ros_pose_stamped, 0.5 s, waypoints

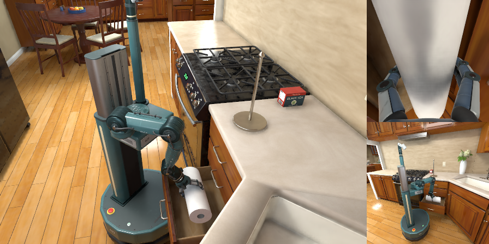R 391 18 554, 42 36 -84, 59 59 55, 92, tips 0 -55 123, 10 52 124, -10 52 124. Camera 852 -728 1612, -47 67 -57, 82 57 0
pose: {position: {x: 0.3914, y: 0.0176, z: 0.5541}, orientation: {x: 0.374, y: 0.883, z: 0.255, w: 0.127}}
gripper: {position: 0.0922}
thumb: {thumb_x: 0.0000, thumb_y: -0.0547, thumb_z: 0.1228}
index: {index_x: 0.0097, index_y: 0.0521, index_z: 0.1243}
middle: {middle_x: -0.0097, middle_y: 0.0517, middle_z: 0.1244}

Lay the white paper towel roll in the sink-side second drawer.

pose: {position: {x: 0.3880, y: 0.0196, z: 0.4712}, orientation: {x: 0.373, y: 0.886, z: 0.246, w: 0.124}}
gripper: {position: 0.0772}
thumb: {thumb_x: 0.0000, thumb_y: -0.0253, thumb_z: 0.1237}
index: {index_x: 0.0097, index_y: 0.0298, index_z: 0.1256}
middle: {middle_x: -0.0097, middle_y: 0.0282, middle_z: 0.1254}
